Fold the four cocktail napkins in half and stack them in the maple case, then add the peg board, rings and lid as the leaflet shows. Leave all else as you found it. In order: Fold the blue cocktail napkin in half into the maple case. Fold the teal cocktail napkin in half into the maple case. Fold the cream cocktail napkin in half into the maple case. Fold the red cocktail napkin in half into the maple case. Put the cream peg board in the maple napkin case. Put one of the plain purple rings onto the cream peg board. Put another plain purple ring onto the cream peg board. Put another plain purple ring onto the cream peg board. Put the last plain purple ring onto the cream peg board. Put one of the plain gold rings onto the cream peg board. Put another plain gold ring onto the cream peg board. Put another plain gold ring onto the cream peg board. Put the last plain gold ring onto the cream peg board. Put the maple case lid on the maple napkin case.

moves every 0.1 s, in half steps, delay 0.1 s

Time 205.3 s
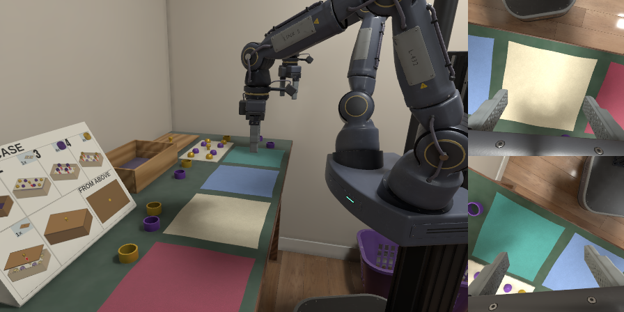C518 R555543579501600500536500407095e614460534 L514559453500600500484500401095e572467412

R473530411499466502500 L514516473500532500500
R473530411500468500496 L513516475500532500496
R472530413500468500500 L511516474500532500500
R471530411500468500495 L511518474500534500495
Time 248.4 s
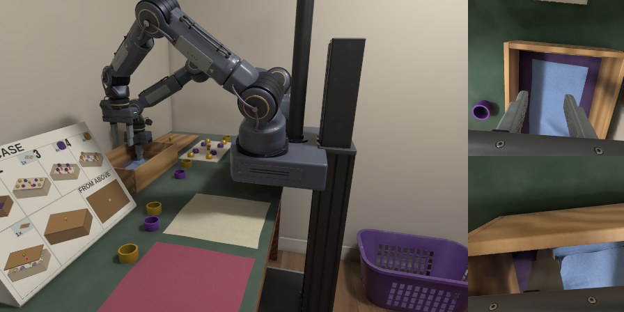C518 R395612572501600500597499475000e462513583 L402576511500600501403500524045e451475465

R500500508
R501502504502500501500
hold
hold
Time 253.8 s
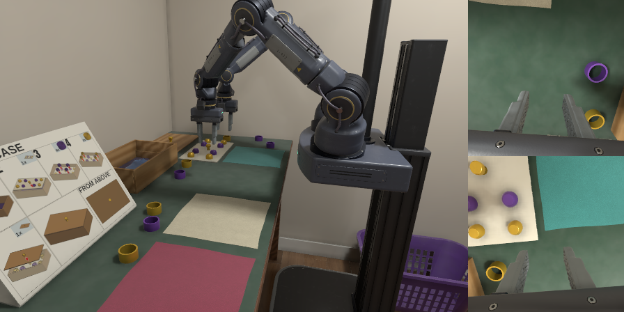C518 R489578582499600500597500476044e548469596 L476578528500600500403500524042e511472476

R567506566 L567506566
R565504564 L565506564
R563504563500500500496 L563506565500500500497
R565506566 L565506566
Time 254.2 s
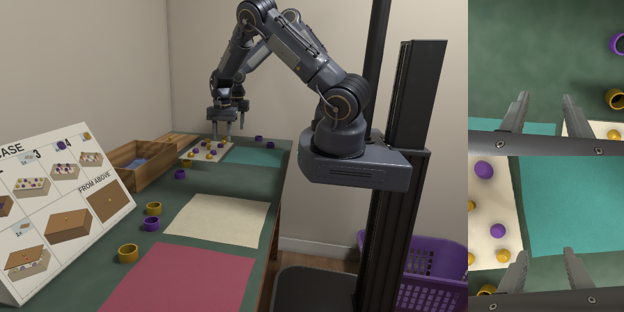C518 R503580595500600500597500476044e558466603 L489579542500600500403500524042e515472486

R565506566 L565506566
R563504563 L563506563
R565504564 L565506566
R565506564 L563506563
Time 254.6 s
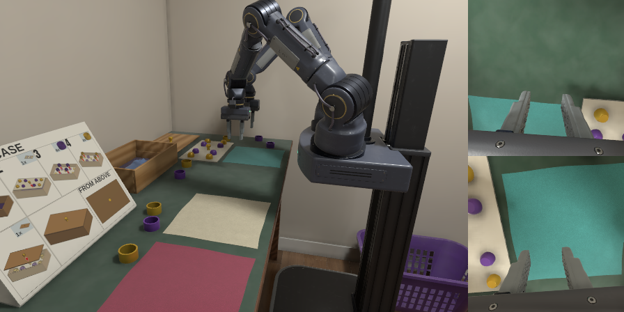C518 R515581609499600500597500476040e568464608 L502581556500600500403500524039e519473497

R563506563 L563506563500502500500
R557504557 L559506558
R549502549502500499497 L551504549502500501497
R538502535 L536502535502500501497
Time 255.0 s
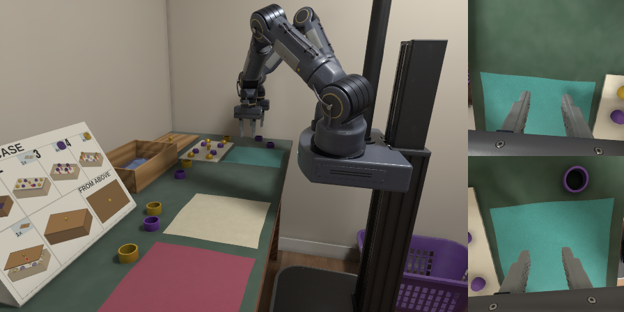C518 R528583622499600499597500476040e577463611 L515583569500600500403500524039e525476508

R527500524 L525500522
L512500510500500500500
R504498501
hold
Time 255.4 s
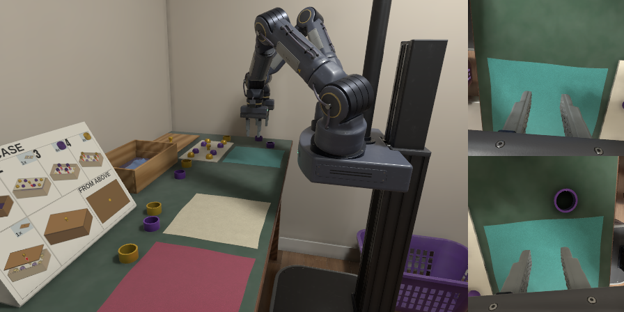C518 R534583628500600500597500476037e580463612 L520583575500600500403500524036e528477512

hold
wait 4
L501496496
R499498496
hold
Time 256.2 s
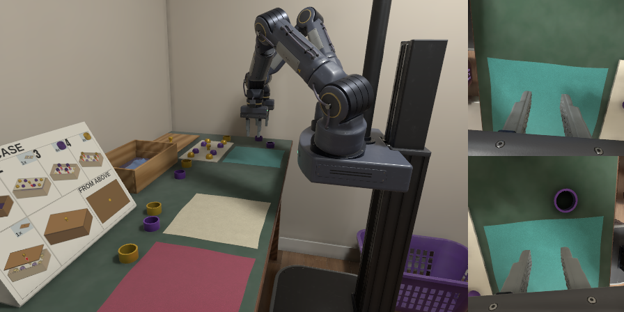C518 R534583628500600500597500476037e580463612 L520583575500600500403500524036e528477512

hold
R502498499
R502500499 L501502498
R501512498 L501514498
R501528498 L501528498
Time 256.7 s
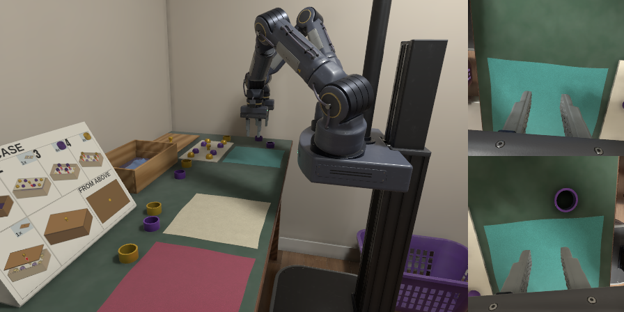C518 R534583628500600500597500476037e580463612 L520583575500600500403500524036e528477512

R498550499 L499550496
R496564499 L497566497
R497574497 L497576497
R499574498 L497576497
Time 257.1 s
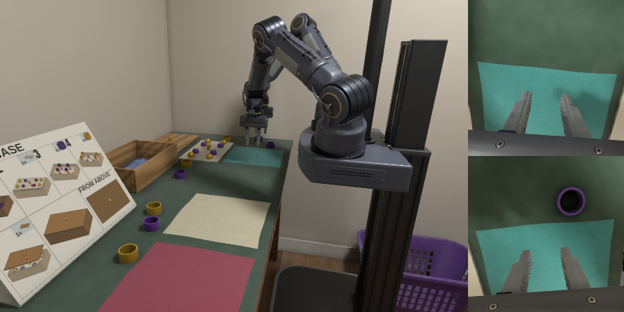C518 R533595628500600500597500476037e574468616 L520595575500600500403500524036e527483516

R501576498 L499576496
R498570499499500502500 L499572496
R501552498 L499552498
R501532498 L501532498
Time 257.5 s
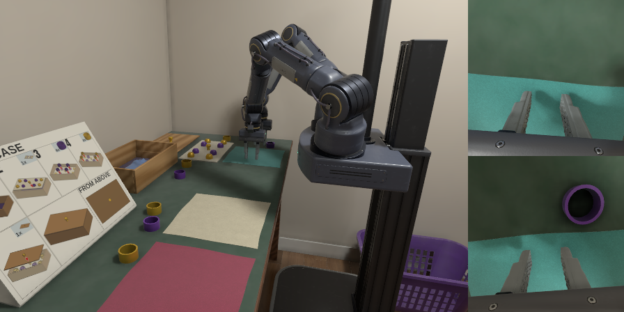C518 R532610628500600500597500476037e566479621 L519610574500600500403500524036e525493521

L502514499
R501502498
hold
hold
R502498499
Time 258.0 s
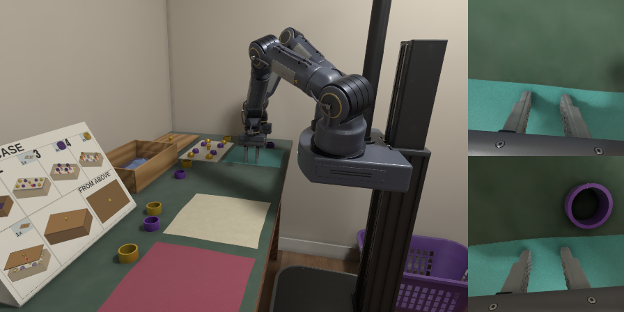C518 R532613628500600500597500476037e563482622 L519613574500600500403500524036e525496522

R502500499 L502500499
R502502499 L502502499
R501504498 L501504498
L501504498
R501502496 L501504496
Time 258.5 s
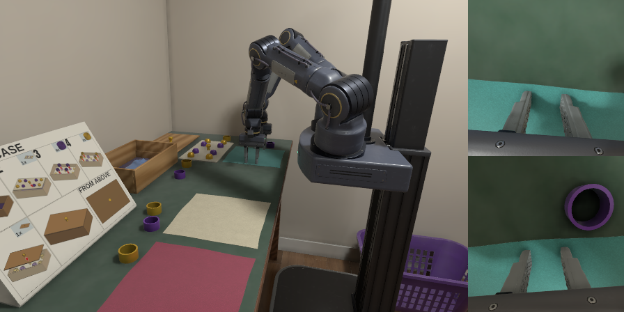C518 R532614628500600500597500476037e563483622 L519614575500600500403500524036e525496523

R501502496 L501506496
R501504498 L501504496
R501504498
hold
R501502498
hold
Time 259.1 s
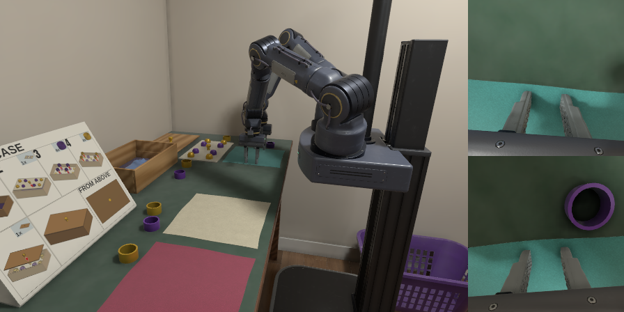C518 R532614628500600500597500476037e562483622 L519614575500600500403500524036e525497523

R501502498500500500493 L501502496500500500494
hold
R501500498
R501500498500500500504
hold
R502502499 L501504496
R502502499500500500496 L501504496500500500495
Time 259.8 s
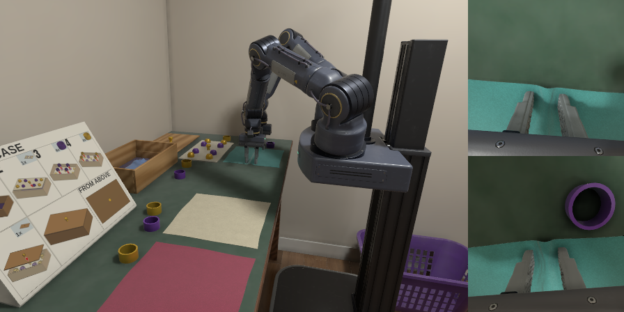C518 R532614628500600500597500476030e562483622 L519614575500600500403500524030e525497523

hold
hold
hold
R502502499500500500494 L501502496500500500495
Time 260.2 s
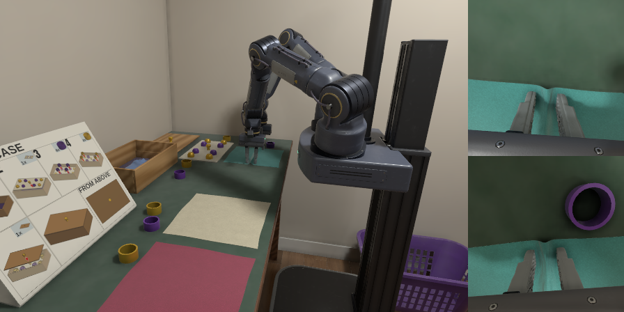C518 R532614628500600500597500476026e562483622 L519614575500600500403500524025e525497523

hold
hold
L503504497
R502502499500500500495 L503504497500500500495
hold
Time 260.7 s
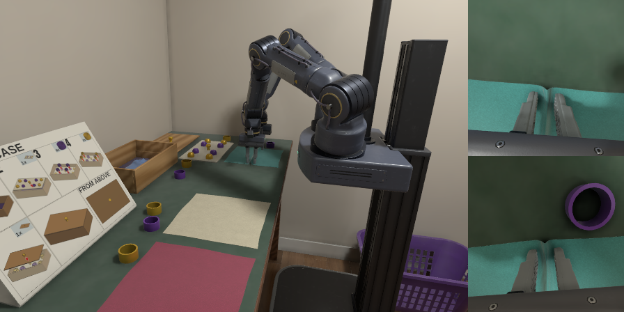C518 R532614628500600500597500476020e562483622 L519614575500600500403500524021e525497523

hold
L501502496
R501502498500500500494 L501502496500500500494
L501504496
hold
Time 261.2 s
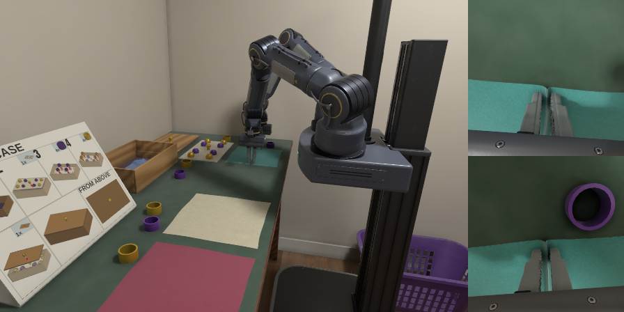C518 R532614628500600500597500476010e562483622 L519614575500600500403500524010e525497523

hold
R502500499500500500497 L501502496500500500497
hold
R501502498500500500504 L501504498
hold
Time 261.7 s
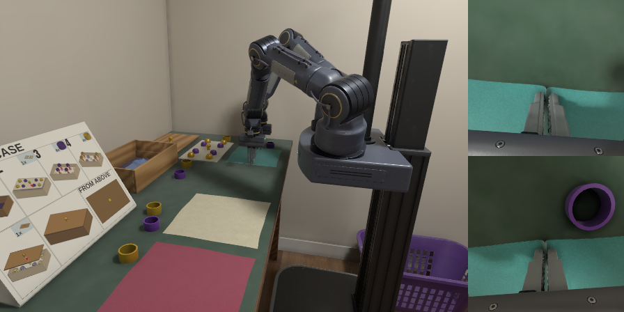C518 R532614628500600500597500476004e562483622 L519614574500600500403500524005e525497522

R501502498500500500495 L501504496500500500495
hold
L503502497
hold
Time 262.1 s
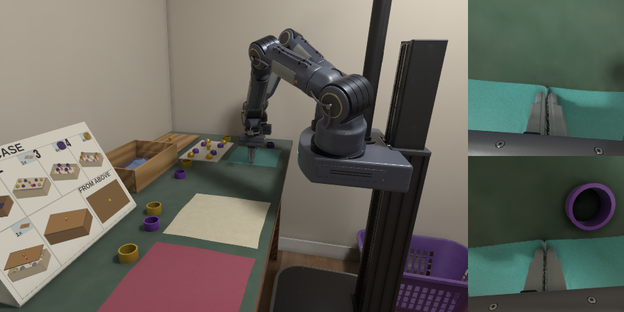C518 R532614628500600500597500476002e562483622 L519614575500600500403500524002e525497523

L503504497
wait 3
R502488499 L503490497
R502472499 L503476497
R503450497 L503452497
R503434497 L503434497
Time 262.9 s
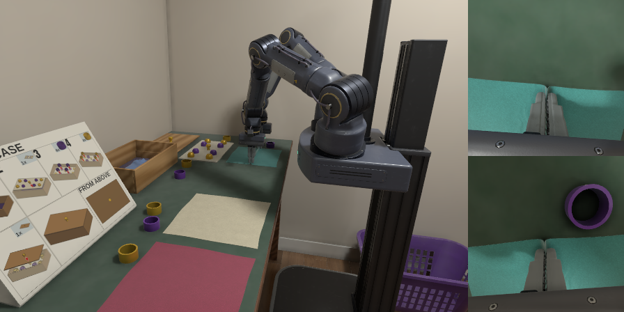C518 R532612628500600500597500476002e564482622 L519612575500600500403500524002e525495522

R501426498 L501426498
R501426498500502500500 L501426498498500501500
R501426498 L501428498
R501426498 L501428498
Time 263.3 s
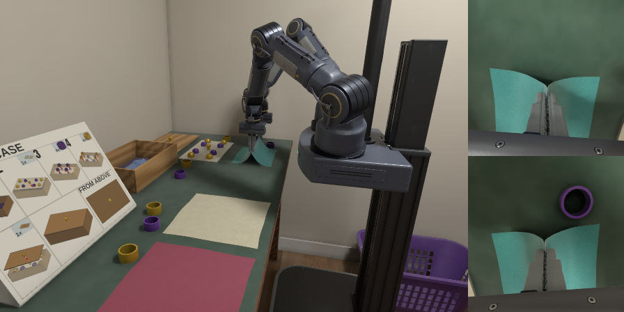C518 R532598628500600500597500476002e571472618 L519598574500600500403500524002e526486517

R497428495 L497428495
R496430493 L493430494
R488436484 L488438484
R480446474 L480446474
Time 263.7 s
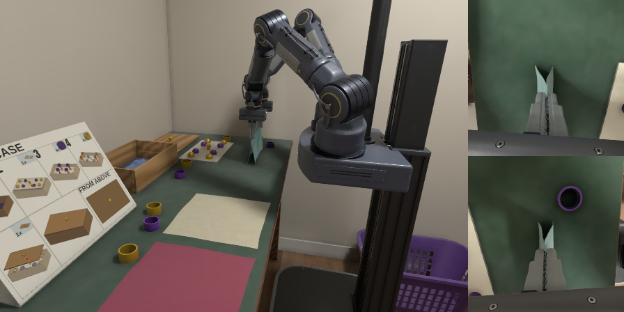C518 R532584628500600500597500475002e579464612 L518584574499600500403500524002e528478512

R471458461 L471456461
R465462453 L463462452
R463464446 L463466446
R461466446 L463466446
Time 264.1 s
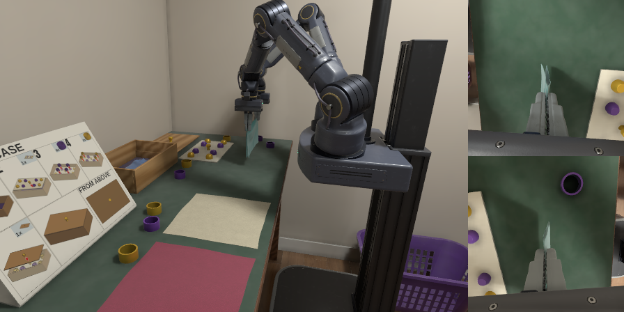C518 R526574621500600500597500475002e580459608 L513574567500600500403500524002e526471504

R463468446 L463468446
R461470446 L461470446
R460476443 L460478443
R458484443 L458484443
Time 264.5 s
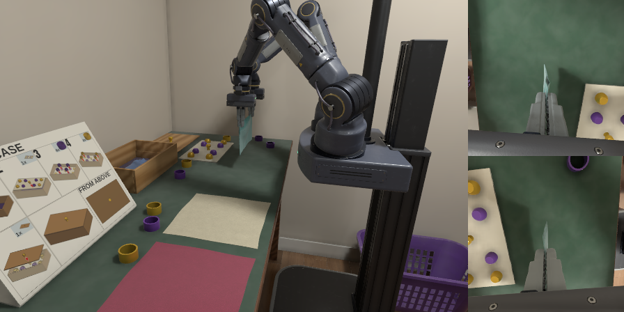C518 R518568610500600500597500475002e578458604 L505568557499600500403500524002e524467494

R458490443 L456488442
R456492442 L456490442
R456492442 L456492440
R458492443 L458494443
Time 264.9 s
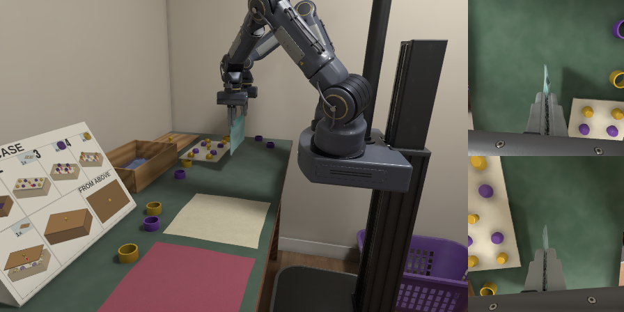C518 R509565599500600500597500475002e571459602 L495565545499600500403500524002e522464484

R456492442 L456494440
R456494442 L456494440
R454494442 L456494440
R456494442 L456494442
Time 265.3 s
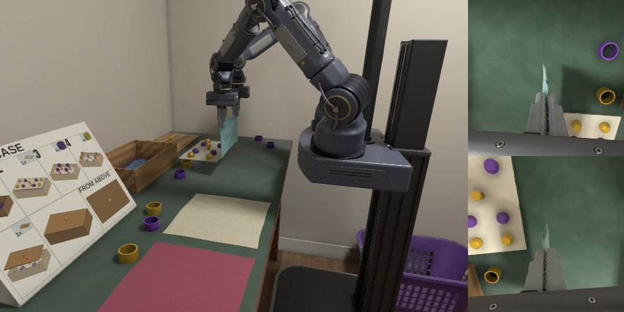C518 R500564587500600500597500475002e563460599 L486564533500600500403500524002e520464476

R456492440499500502500 L454494442
R458494443 L456492442500500500500
R456494442 L456492442
R457494445 L458494443
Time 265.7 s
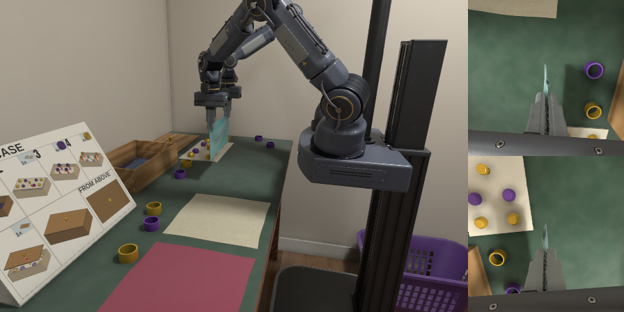C518 R490563576500600500597500475002e555463594 L477563522500600500403500524002e518464468

R461492448 L463494448
R467494455 L469494456
R478496469 L476494468
R485498479 L483496479
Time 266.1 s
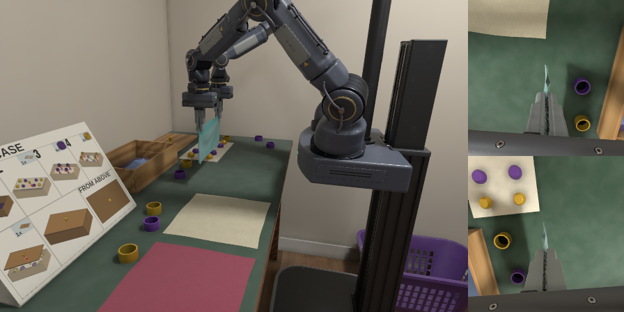C518 R482562565500600500597500475002e547466589 L469562511500600500403500524002e517464463

R493496490 L494498490
hold
L502498499
hold
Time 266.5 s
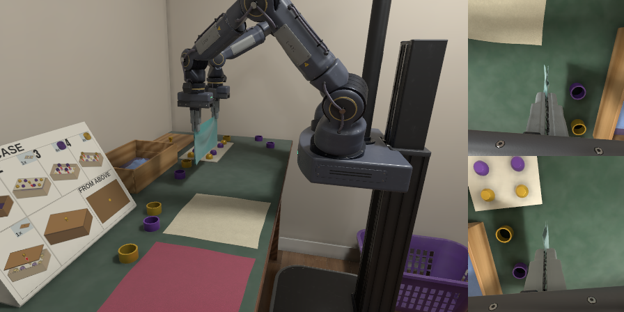C518 R479562562500600500597500475002e545467587 L466562508500600499403500524002e516465461

hold
hold
R504500501 L502500501
L504500501
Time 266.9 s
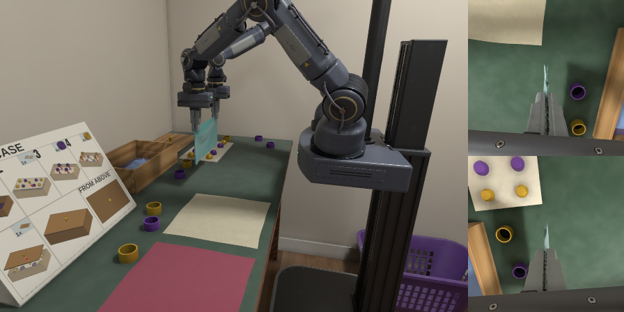C518 R479562562499600500597500475002e545467587 L466562508500600499403500524002e516465461

hold
hold
hold
hold
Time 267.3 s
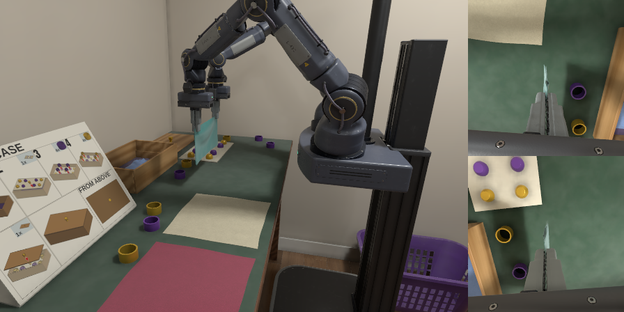C518 R480562562499600500597500475002e545467588 L466562509500600499403500524002e516465461

B505501500
B514503500
B527506500
B540509500
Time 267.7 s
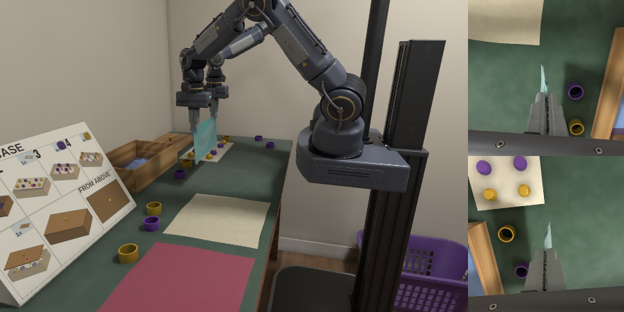C518 R477561562499600500597501475002e543467588 L463561509499600499403499524002e514465461

L496502499 B551511500
B558512501
B561513501
B563513500
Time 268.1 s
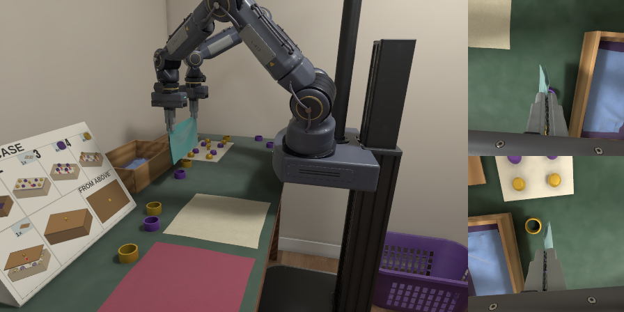C518 R454562563500600500597500475002e523467588 L441562509500600499403500524002e494465462

B559512500
B553511500
B546510500
B535508500
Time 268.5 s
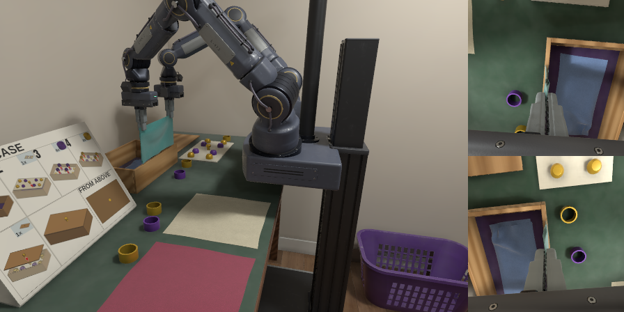C518 R430562564500600500597500475002e499467589 L417562510500600499403500524002e470465463

B523505501
hold
hold
hold
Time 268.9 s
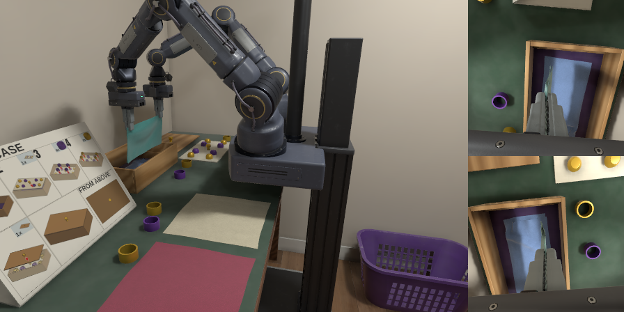C518 R422562564500600500597500475002e488467589 L409562510500600500403500524002e459465463

hold
hold
hold
R502498501
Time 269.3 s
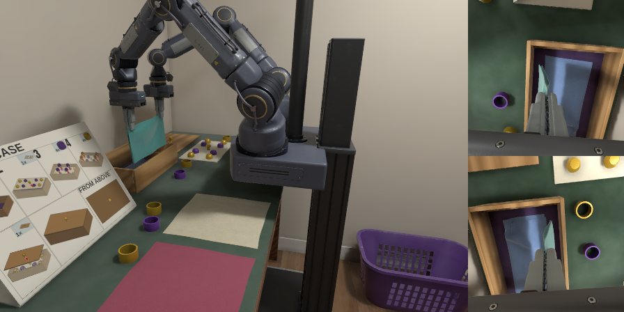C518 R422562564500600500597500475002e488467589 L409562510500600499403500524002e459465463

hold
hold
hold
hold
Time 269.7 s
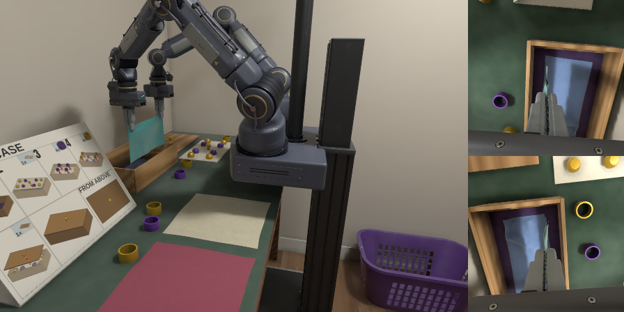C518 R422562564499600500597500475002e488467589 L409562510500600499403500524002e459465463

hold
hold
hold
hold
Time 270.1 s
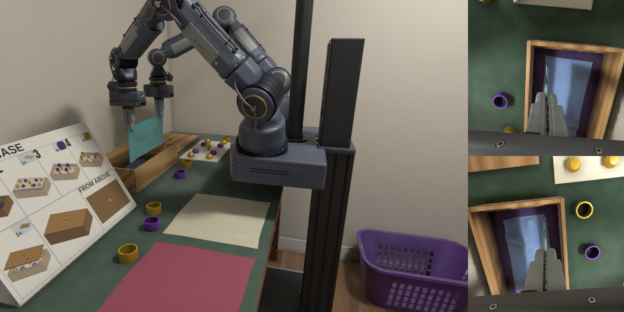C518 R422562564499600500597500475002e488467589 L409562510500600499403500524002e459465463

hold
hold
hold
hold
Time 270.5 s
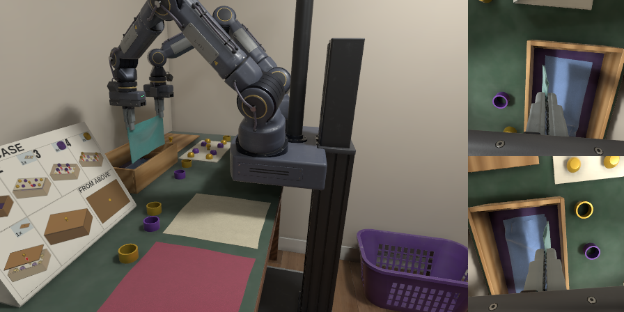C518 R422562564499600500597500475002e488467589 L409562510500600499403500524002e459465463

hold
hold
hold
hold
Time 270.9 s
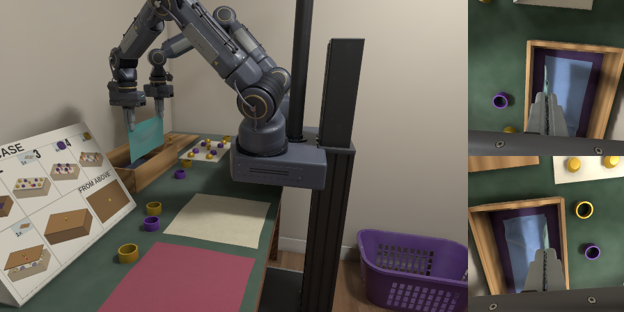C518 R422562564499600500597500475002e488467589 L409562510500600499403500524002e459465463

hold
hold
hold
hold
